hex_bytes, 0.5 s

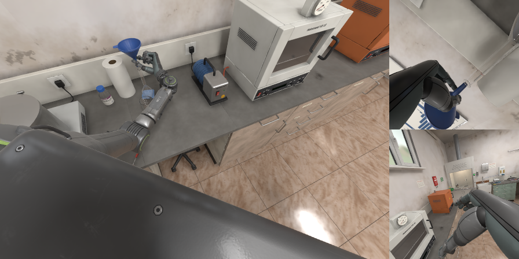R 601 149 298, -5 61 79, 92 -29 28, 114, tips 18 -13 147, 25 124 148, 5 125 149, -15 125 145, -33 123 122. L -312 508 761, -95 -27 18, -19 0 -98, 5, tips 18 -39 147, 19 -70 149, 8 -53 75, -12 -51 67, -26 -49 60. Camera 752, 0 85 53, 100 0 0

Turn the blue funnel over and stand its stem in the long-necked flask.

7FF8007FF80080080000080080080080080080080080080080080080080080080083E84D7AA800800800FFF800800800800800800800800800800800800800800800
